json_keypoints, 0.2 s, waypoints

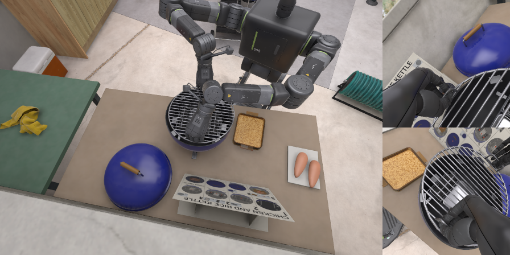R 385 -145 253, -37 -17 -92, 76 52 -40, 0, tips 16 46 122, 21 53 126, 4 47 123, -13 48 121, -28 49 109. L 646 -53 249, -1 0 -100, -100 -2 1, 0, tips 17 -50 121, 22 -58 125, 4 -44 123, -12 -49 122, -27 -51 109. Base. Camera 915 144 973, -36 -28 -89, -57 82 -3
{"right": {"points": [429.0, -125.1, 363.0, 377.6, -150.3, 257.1, 392.8, -139.9, 249.2], "thumb": [15.9, 46.2, 121.9], "index": [21.4, 53.0, 126.1], "middle": [4.2, 47.2, 123.0], "ring": [-12.6, 48.1, 121.5], "little": [-27.6, 49.4, 109.2]}, "left": {"points": [648.0, -53.7, 368.6, 636.4, -53.4, 248.7, 656.4, -53.1, 248.5], "thumb": [16.9, -50.4, 120.6], "index": [22.5, -57.6, 124.6], "middle": [3.8, -44.3, 123.3], "ring": [-12.5, -49.4, 121.6], "little": [-27.4, -51.0, 109.4]}, "base": [0.0, 0.0, 0.000]}

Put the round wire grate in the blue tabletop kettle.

{"right": {"points": [430.0, -131.0, 359.8, 378.5, -156.2, 253.9, 393.6, -145.8, 246.0], "thumb": [18.8, 70.3, 108.8], "index": [19.0, 32.8, 117.0], "middle": [4.5, 43.2, 120.7], "ring": [-11.6, 45.0, 119.6], "little": [-25.9, 48.4, 109.1]}, "left": {"points": [647.6, -59.0, 366.2, 636.0, -58.8, 246.3, 656.0, -58.4, 246.1], "thumb": [18.8, -70.4, 109.3], "index": [20.2, -41.4, 117.6], "middle": [4.3, -41.7, 121.9], "ring": [-12.5, -49.7, 121.6]}, "base": [0.0, -0.2, 0.000]}
